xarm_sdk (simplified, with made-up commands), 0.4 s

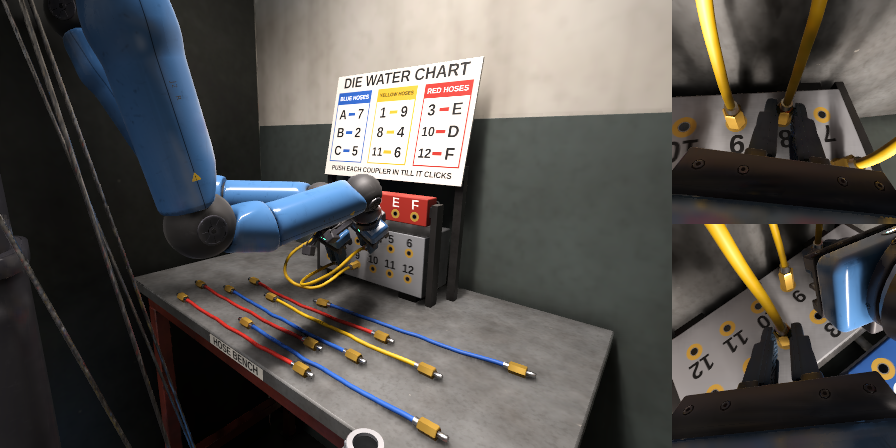R 588 -98 135, 56 49 -67, -15 85 50, 18. L 576 9 70, 48 30 -83, -15 95 26, 18. Base. Camera -16 -731 384, 60 77 -22, 79 -62 1
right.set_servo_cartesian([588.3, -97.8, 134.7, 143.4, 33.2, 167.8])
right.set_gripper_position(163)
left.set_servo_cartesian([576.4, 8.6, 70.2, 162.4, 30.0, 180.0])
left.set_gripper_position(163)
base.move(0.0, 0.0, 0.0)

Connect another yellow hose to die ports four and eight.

right.set_servo_cartesian([607.8, -95.4, 134.3, 143.2, 33.5, 167.4])
right.set_gripper_position(0)
left.set_servo_cartesian([580.9, 9.6, 70.9, 162.3, 31.6, 179.7])
left.set_gripper_position(0)
base.move(0.2, 0.1, 0.0)
